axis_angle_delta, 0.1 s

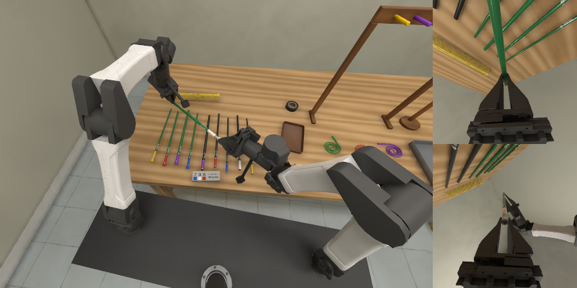R 365 58 959, 54 84 -5, -69 47 54, 14. L 527 296 957, 29 24 -93, -82 56 -11, 8. Camera 22 13 1492, 52 10 -85, 18 -98 0

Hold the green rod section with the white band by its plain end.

right position: 0.3 0.5 0.1; rotation: -0.60 -0.79 -0.08 3.6; gripper: 0.4
left position: -0.1 0.0 0.0; rotation: -0.19 0.97 0.17 0.3; gripper: 0.0
